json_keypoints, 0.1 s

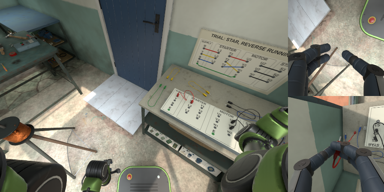R 252 -728 1187, -28 -33 -90, 48 76 -43, 0, tips 0 -10 145, 12 -2 143, -12 12 147. L 190 219 695, 43 7 -90, -88 -16 -44, 22, tips 0 20 145, 12 -19 146, -12 -19 146. Base. Head 0 53. Camera 105 -2 1551, 60 0 -80, 0 -100 0
{"right": {"points": [286.0, -688.5, 1295.2, 247.4, -735.8, 1191.5, 257.0, -720.6, 1182.9], "thumb": [0.0, -9.7, 144.5], "index": [11.5, -1.7, 142.7], "middle": [-11.5, 12.0, 146.7]}, "left": {"points": [137.4, 210.0, 803.1, 170.9, 215.2, 686.1, 208.2, 222.0, 704.7], "thumb": [0.0, 20.2, 145.3], "index": [11.5, -19.0, 146.4], "middle": [-11.5, -19.3, 146.4]}, "base": [0.0, 0.0, 0.000], "head": [0.000, 0.921]}

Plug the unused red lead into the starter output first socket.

{"right": {"points": [286.0, -688.6, 1295.2, 247.4, -736.0, 1191.5, 257.0, -720.7, 1182.9], "thumb": [0.0, -1.6, 141.0], "index": [11.5, -2.2, 141.4], "middle": [-11.5, -7.2, 137.2]}, "left": {"points": [137.2, 209.9, 803.2, 170.7, 215.1, 686.1, 208.1, 221.9, 704.8], "thumb": [0.0, 19.6, 145.3], "index": [11.5, -19.5, 146.6], "middle": [-11.5, -19.1, 146.3]}}
